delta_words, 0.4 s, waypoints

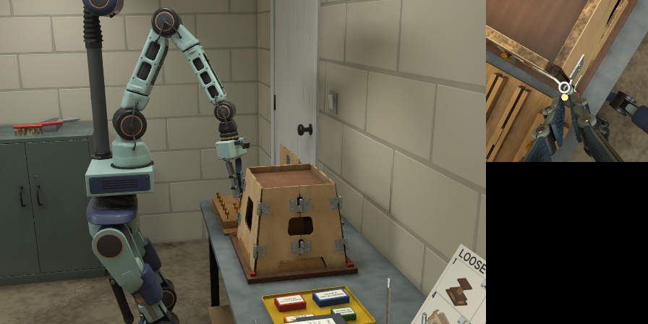R -26 560 1785, 14 99 -9, -58 1 -82, 11. Base. Camera 742, 0 25 97, 100 2 0

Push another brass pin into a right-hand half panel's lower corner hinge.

R left 1 down 6 near 11 tipnear 1 cw 1 tipleft 1 close 10 B500500500
